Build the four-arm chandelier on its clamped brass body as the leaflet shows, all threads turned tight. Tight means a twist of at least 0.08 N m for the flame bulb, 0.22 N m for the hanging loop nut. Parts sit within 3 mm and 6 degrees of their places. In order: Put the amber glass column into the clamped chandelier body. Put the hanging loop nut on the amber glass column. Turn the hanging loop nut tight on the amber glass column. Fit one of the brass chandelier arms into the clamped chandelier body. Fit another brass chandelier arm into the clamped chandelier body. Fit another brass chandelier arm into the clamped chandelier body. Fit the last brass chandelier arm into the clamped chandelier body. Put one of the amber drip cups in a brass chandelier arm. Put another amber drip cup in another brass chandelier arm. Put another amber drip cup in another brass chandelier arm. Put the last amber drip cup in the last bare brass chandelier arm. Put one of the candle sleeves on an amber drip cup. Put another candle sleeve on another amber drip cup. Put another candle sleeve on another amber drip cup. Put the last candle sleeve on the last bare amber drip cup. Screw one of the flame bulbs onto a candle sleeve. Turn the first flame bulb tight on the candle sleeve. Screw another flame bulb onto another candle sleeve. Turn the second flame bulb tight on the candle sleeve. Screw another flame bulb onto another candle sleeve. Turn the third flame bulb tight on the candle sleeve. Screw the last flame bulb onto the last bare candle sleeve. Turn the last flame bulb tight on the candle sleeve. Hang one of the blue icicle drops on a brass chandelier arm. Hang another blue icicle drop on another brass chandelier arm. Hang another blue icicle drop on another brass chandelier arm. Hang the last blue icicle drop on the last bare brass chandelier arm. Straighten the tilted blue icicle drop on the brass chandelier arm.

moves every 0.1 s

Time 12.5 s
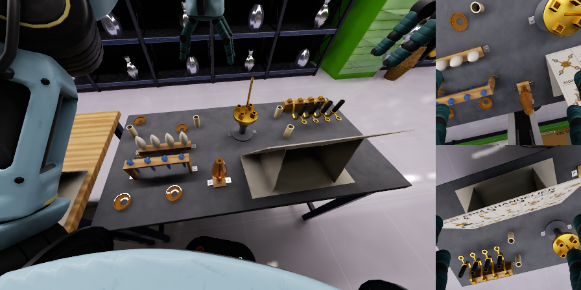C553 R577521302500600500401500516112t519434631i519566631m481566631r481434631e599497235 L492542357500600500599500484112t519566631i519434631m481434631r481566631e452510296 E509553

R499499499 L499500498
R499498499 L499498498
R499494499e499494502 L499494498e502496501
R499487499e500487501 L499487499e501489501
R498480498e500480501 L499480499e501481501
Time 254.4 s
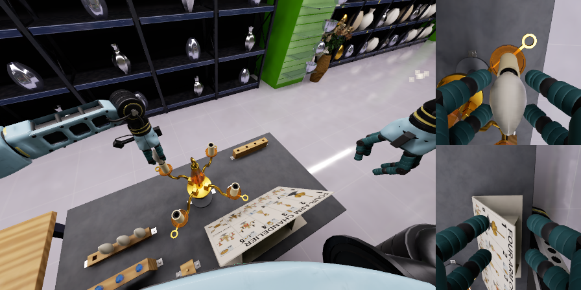C550 R605583301500600500543500410033t518475631i519524631m481524631r481476631e623543228 L442612327503600500444501583029t519522631i519478631m481477631r481522631e390552269 E490550

Re501504501 L499499498499457500500
L499499499499475500500
hold
hold
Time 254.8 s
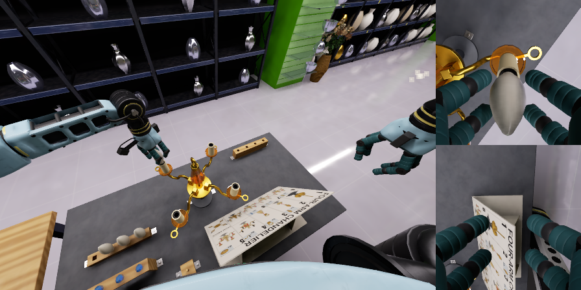C550 R605583301500600500543500410033t518475631i519524631m481524631r481476631e623543228 L442612327502600500416502555029t519522631i519478631m481477631r481522631e390551269 E490550

hold
L499500498500500500500
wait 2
Lt500495500i500505500m500504500r500495500
hold
Lt500495500i500505500m500504500r500495500
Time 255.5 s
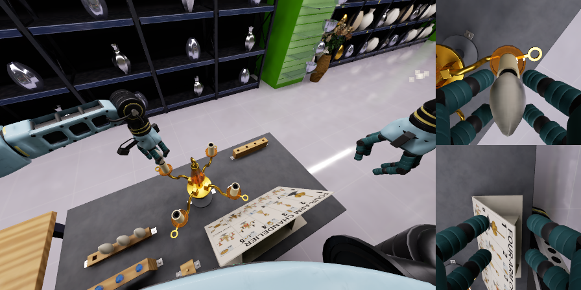C550 R605583301500600500543500410033t518475631i519524631m481524631r481476631e623543228 L442612327502600500416502554022t519519631i519481631m481480631r481519631e390551269 E490550

Lt500495500i500505500m500504500r500495500
L500499499t500495500i500505500m500504500r500495500
Lt500495500i500505500m500504500r500495500
Lt500495500i500505500m500499500r500501500
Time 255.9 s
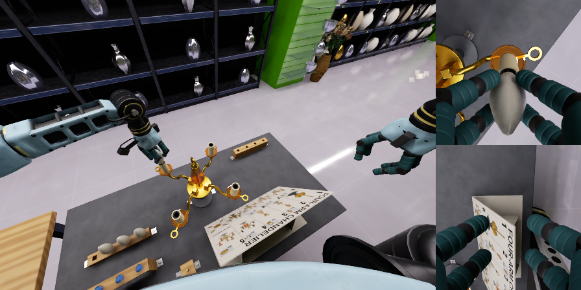C550 R605583301500600500543500410033t518475631i519524631m481524631r481476631e623543228 L442612327502600500416502555011t519513631i519486631m481483631r481515632e391551269 E490550

Lt500495500i500502500r500501500
Lt500494500i500500499
Lt500494500i500499500
Lt500495499i500502499r500498499
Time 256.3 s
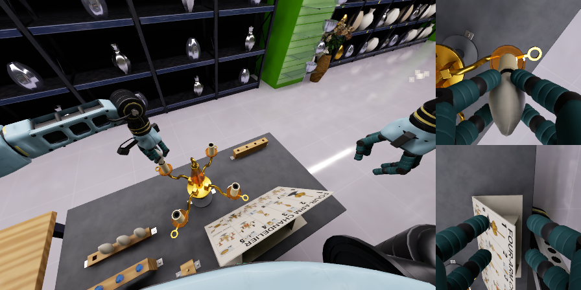C550 R605583301500600500543500410033t518475631i519524631m481524631r481476631e623543228 L442612327502600500416502555007t519509632i519486631m481481631r481516631e391551269 E490550

Lt500494497i500509497m500508498r500491497
Lt500491495i500516494m500515495r500484494
Lt500490494i500518492m500517493r500483493
L499500499500502500500t500493496i500513494m500513495r500487494
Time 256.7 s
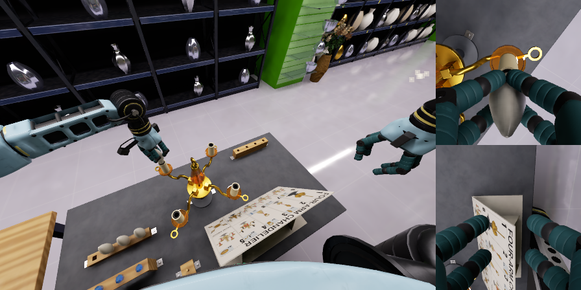C550 R605583301500600500543500410033t518475631i519524631m481524631r481476631e623543228 L442612327502600500416502555000t519505630i519490630m481484630r481514631e391551269 E490550

L499500499500513500500t499494497i500512495r500487495
L499499499501526500500
L499499499501544499500
L499500499501557499500t499493497i500513494m500514495r500485494
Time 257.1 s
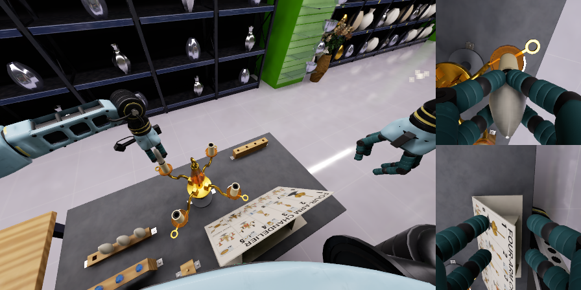C550 R605583301500600500543500410033t518475631i519524631m481524631r481476631e623543228 L442612327503600499442502581000t519505630i519490630m481484630r481514631e391551269 E490550

L499500499501565499500t499492496i500515493m500516494r500483493
L499500499502568500500t499491495i500517491m500518492r500481491e500498501
L500500499502569500500
L500499499502569499500m500517493
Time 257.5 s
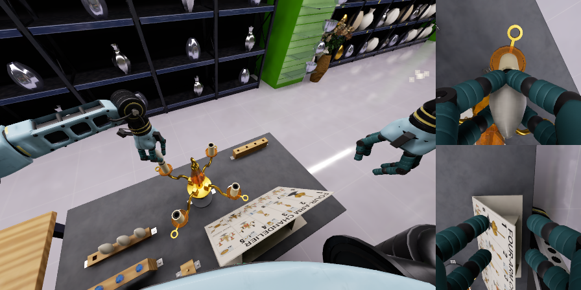C550 R605583301500600500543500410033t518475631i519524631m481524631r481476631e623543228 L442612327503600499522500598000t519505629i519491630m481485630r481514631e391551270 E490550

L500499499501569499500i500516492
L499500499502569499500
L499500499502569500500
L499500499502569500500
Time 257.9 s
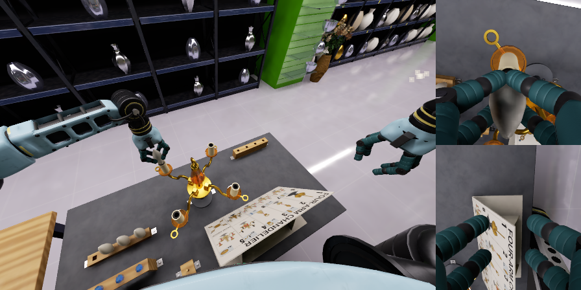C550 R605583301500600500543500410033t518475631i519524631m481524631r481476631e623543228 L442612328502600498588499547000t519505629i519491630m481485630r481514630e391552270 E490550

L500499499502569500500e502497503
L500499499502569499500
L499499498502569499500
L499499498501569499500
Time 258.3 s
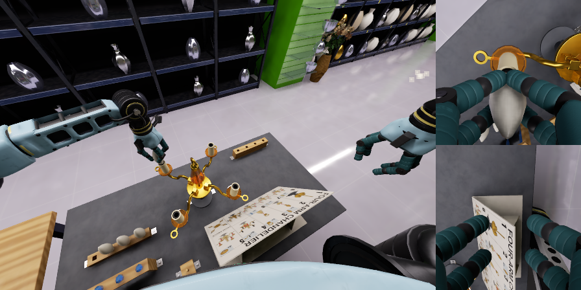C550 R605583301500600500543500410033t518475631i519524631m481524631r481476631e623543228 L442612327502600499593498464000t519505629i519491630m481485630r481514631e391552270 E490550

L499499498501569499500
L499499499501569499500
L499499499502569499500
L498499499502569499500
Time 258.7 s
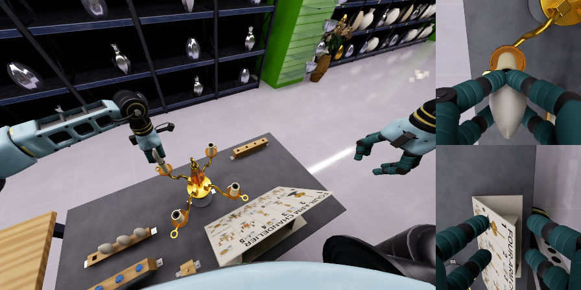C550 R605583301500600500543500410033t518475631i519524631m481524631r481476631e623543228 L443612327501600499533498406000t519505629i519491630m481485630r481514631e391552270 E490550

L498499498502569499500e499496500
L498499498502567500500
L498499499501556500500
L498499499501543500500
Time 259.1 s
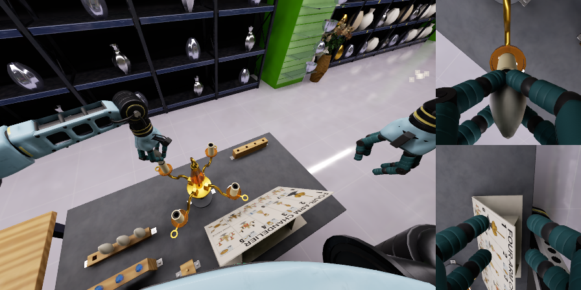C550 R605583301500600500543500410033t518475631i519524631m481524631r481476631e623543228 L442613327501600500458500409000t519505629i519491630m481485630r481514631e391551270 E490550

L498499499500525499500
hold
L499498499500503500500
hold
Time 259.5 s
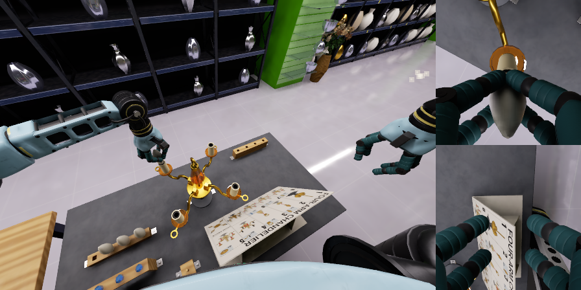C550 R605583301500600500543500410033t518475631i519524631m481524631r481476631e623543228 L442613327501600500444500417000t519505629i519491630m481485630r481514631e391552270 E490550

hold
Lt499492496r500482492
Lt499498498i500509495m500511495r500488495
L498499499t499509501i500497500m500501499r500499499
Lt499516501i500488501m500494500r500507500
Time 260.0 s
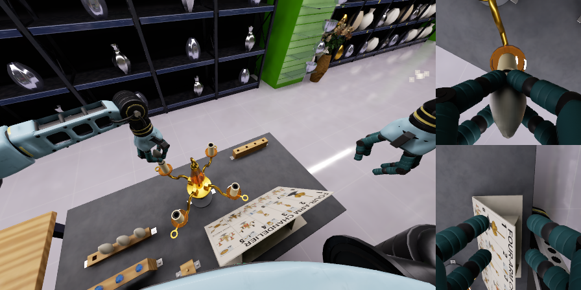C550 R605583301500600500543500410033t518475631i519524631m481524631r481476631e623543228 L442612327501600500444500417001t519507629i519490630m481484630r481515631e391552270 E490550

Lt499516502i500487502m500493501r500508501
Lt500513501i500487501m500493501r500508500
Lt500505501i500494501m500497501r500504501
Lt500501500i500498500r500501500
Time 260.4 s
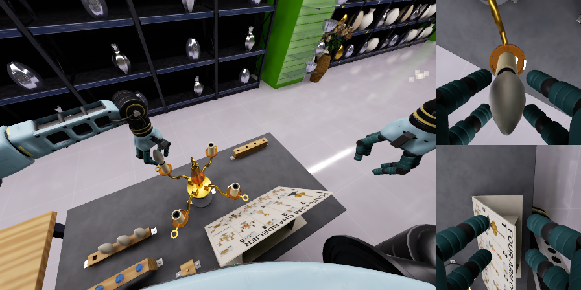C550 R605583301500600500543500410033t518475631i519524631m481524631r481476631e623543228 L442612327501600500444500417031t518524631i519477631m481477631r481523631e391552270 E490550

L500499499500498500500t500498500i500501500
L500499499500487500500
L499499499500474500500
L499500499499456500500
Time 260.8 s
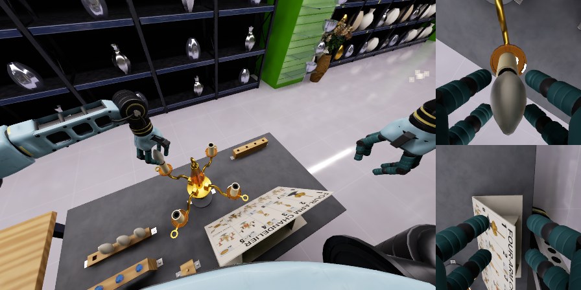C550 R605583301500600500543500410033t518475631i519524631m481524631r481476631e623543228 L442612327501600500457500410028t518522631i519478631m481477631r481523631e391552270 E490550

L499500499499443500500
L499500499499434500500
L499500499499432500500
L499499499499431500500e501497502
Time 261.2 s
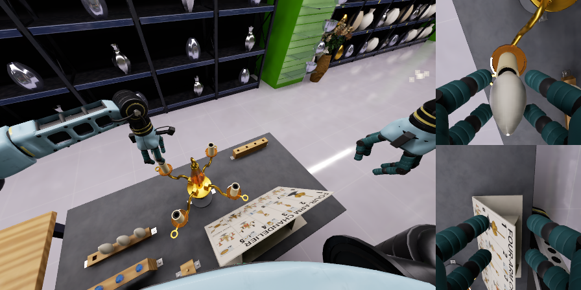C550 R605583301500600500543500410033t518475631i519524631m481524631r481476631e623543228 L442612327501600499530499405028t518522631i519478631m481478631r481523631e391552270 E490550

L499499499499431501500
L499499499499431501500
L499500499499431500500
L498500499499431500500
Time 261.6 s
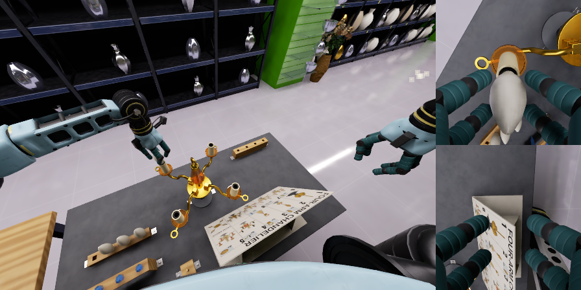C550 R605583301500600500543500410033t518475631i519524631m481524631r481476631e623543228 L442612328502600499592498461028t518522631i519478631m481478631r481523631e391552270 E490550

L498500499499431500500
L498499499498431501500
L499499498498431501500
L499499498499432501500e500497501
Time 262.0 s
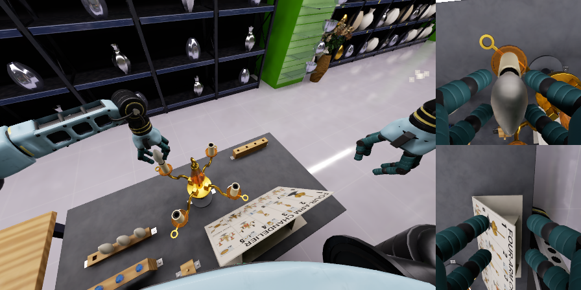C550 R605583301500600500543500410033t518475631i519524631m481524631r481476631e623543228 L442612328502600498590499544028t518522631i519478631m481478631r481523631e391552270 E490550

L499500498499432501500
L499500498499431500500
L499500498499431500500
L499500498499431500500
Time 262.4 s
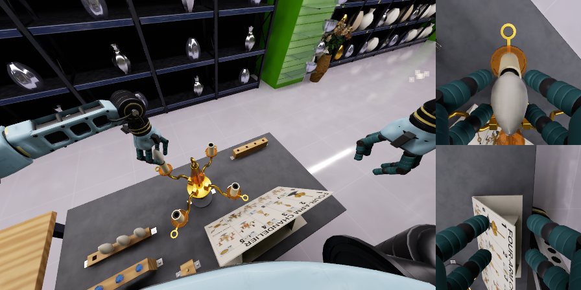C550 R605583301500600500543500410033t518475631i519524631m481524631r481476631e623543228 L442612327503600499526500597028t518522631i519478631m481478631r481523631e391552269 E490550

L499499498498431501500
L500499498498431500500e501498502
L500499499498434500500
L500500499499444500500
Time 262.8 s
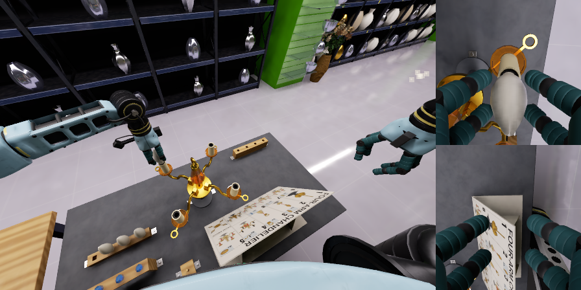C550 R605583301500600500543500410033t518475631i519524631m481524631r481476631e623543228 L442612327503600500444502583028t518522631i519478631m481478631r481523631e390551269 E490550

L500500498499457501500
L500500498499474500500
hold
L499499499500497500500
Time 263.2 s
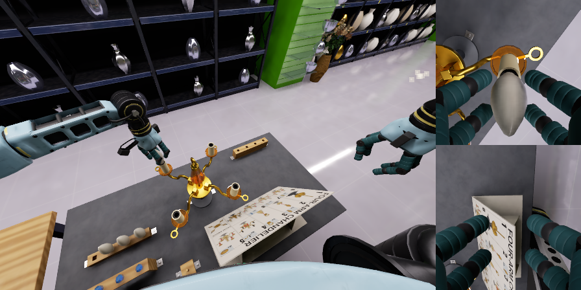C550 R605583301500600500543500410033t518475631i519524631m481524631r481476631e623543228 L442612327503600499416503555028t518522631i519478631m481478631r481523631e391551269 E490550

hold
hold
Lt500495500i500505500m500506500r500495500
hold
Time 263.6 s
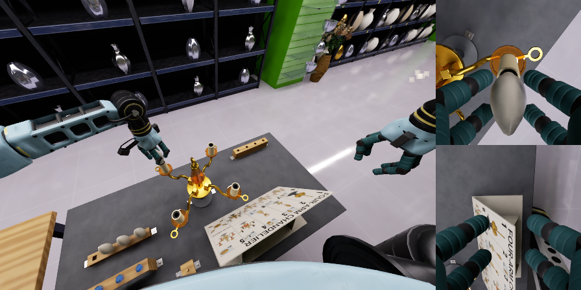C550 R605583301500600500543500410033t518475631i519524631m481524631r481476631e623543228 L442612327502600500416502554024t518520631i519480631m481480631r481520631e391551269 E490550

Lt500495500i500505500m500506500r500495500
Lt500495500i500505500m500506500r500495500
Lt500495500i500505500m500506500r500495500
Lt500495500i500505500m500501500r500495500
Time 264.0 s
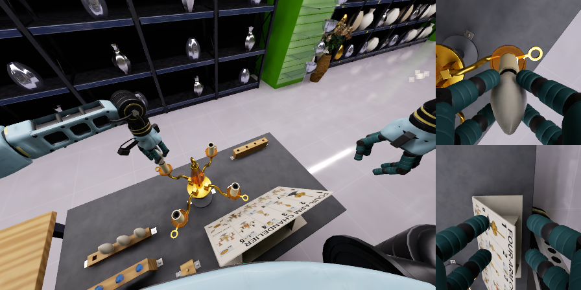C550 R605583301500600500543500410033t518475631i519524631m481524631r481476631e623543228 L442612327502600500416502555012t518514631i519486631m481484632r481516632e391551269 E490550

Lt500495500i500505500m500500499r500500499
Lt500495500i500505500
Lt500494499i500501499r500501499
Lt500494499i500500499
Li500502499
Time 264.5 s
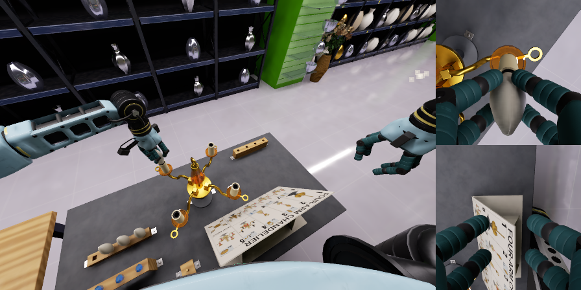C550 R605583301500600500543500410033t518475631i519524631m481524631r481476631e623543228 L442612327502600500416502555006t519510632i519487631m481483631r481517631e391551269 E490550

Lt500494497i500510497m500509497r500493498
Lt500490495i500517493m500516494r500486495
Lt500488493i500521490m500521491r500481492
L499500499500502500500t500493496i500514494m500514494r500488495
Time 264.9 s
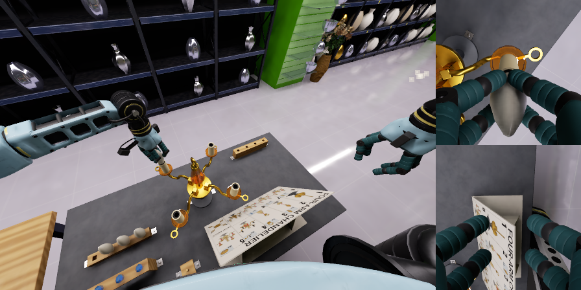C550 R605583301500600500543500410033t518475631i519524631m481524631r481476631e623543228 L442612327502600500416502555000t519506630i519491630m481485631r481515630e391551269 E490550

L499500499501513500500t499494497m500513495
L499500499501526500500
L499499499501544499500
L499499499501557499500t499493497i500514494m500515494r500486495
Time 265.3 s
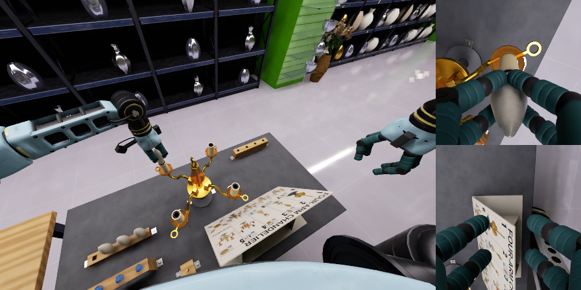C550 R605583301500600500543500410033t518475631i519524631m481524631r481476631e623543228 L442612327502600500435502576000t519506630i519491630m481486631r481515630e391552269 E490550

L499500499501566499500t499491496i500516492m500517493r500484493e501498502
L499500499502568500500t499490495i500518491m500518492r500482492
L499500499502569500500i500517491
L500500499502569500500
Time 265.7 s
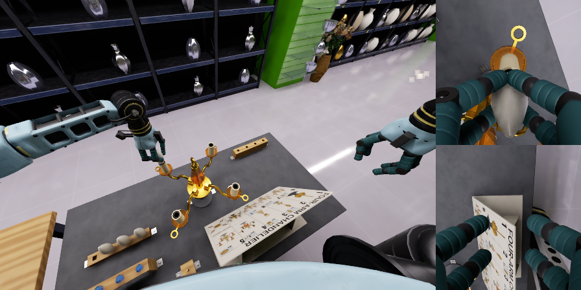C550 R605583301500600500543500410033t518475631i519524631m481524631r481476631e623543228 L442612327503600499512501599000t519506629i519492630m481486631r481515630e391551270 E490550

L500500499502569499500
L500500499501569499500
L500500499501569499500
L500500499502569500500
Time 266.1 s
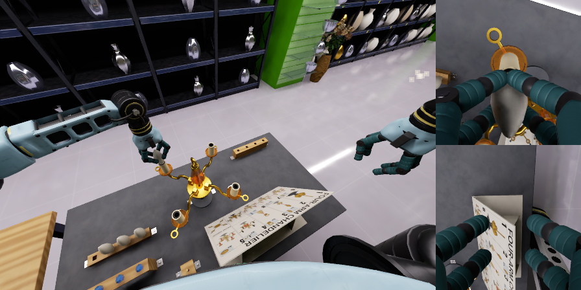C550 R605583301500600500543500410033t518475631i519524631m481524631r481476631e623543228 L442612327503600498583499556000t519506629i519492630m481486631r481515630e391552270 E490550

L500500499502569499500e501497502
L500500498502569499500
L500500498502569499500
L500500498502569499500
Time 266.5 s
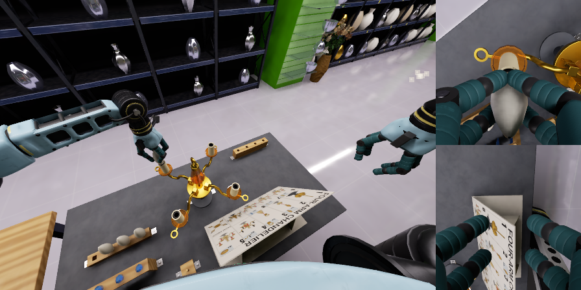C550 R605583301500600500543500410033t518475631i519524631m481524631r481476631e623543228 L442612327502600498596498474000t519506629i519492630m481486631r481515630e391551270 E490550

L500500499501569500500
L500500499501569500500
L500500498501569499500
L499500498501568499500
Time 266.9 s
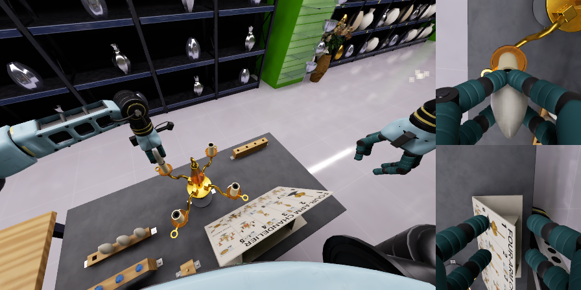C550 R605583301500600500543500410033t518475631i519524631m481524631r481476631e623543228 L443613327501600499543498410000t519506629i519492630m481486631r481515630e391552270 E490550

L499500498502568499500e499499499
L499499498502567499500
L499499498501557499500
L498499499501543500500
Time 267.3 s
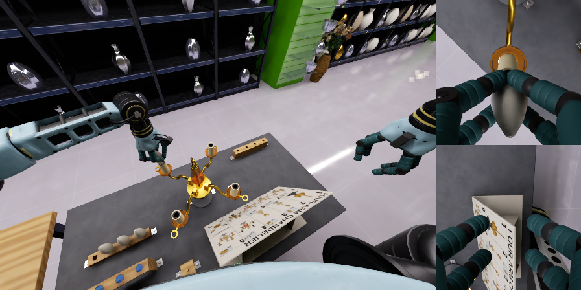C550 R605584301500600500543500410033t518475631i519524631m481524631r481476631e623543228 L443613327502600500464500407000t519506629i519492630m481486631r481515630e391552270 E490550

L498499499500525500500
L498499499500512500500
hold
hold
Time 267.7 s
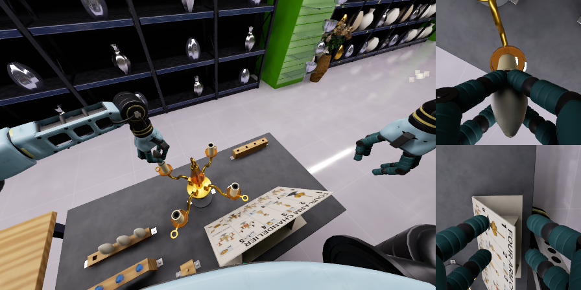C550 R605584301500600500543500410033t518475631i519524631m481524631r481476631e623543228 L442613327501600499444500417000t519506629i519492630m481486631r481515630e391553270 E490550

hold
Lt499491496
Lt499497498i500510495m500512495r500488495
Lt499508501i500496499m500501499r500499499
Lt499515502i500487501m500493501r500506501
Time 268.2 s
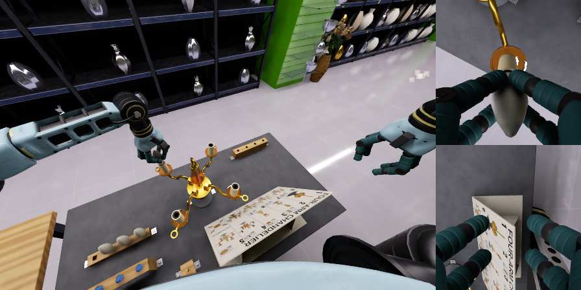C550 R605584301500600500543500410033t518475631i519524631m481524631r481476631e623543228 L442613327501600499444500417003t519510630i519490630m481485631r481516630e391553270 E490550

Lt499515502i500486501m500492501r500507501
Lt500513501i500486501m500492500r500507501
Lt500505500i500494500m500496500r500504500
Lt500501500i500498500r500501500
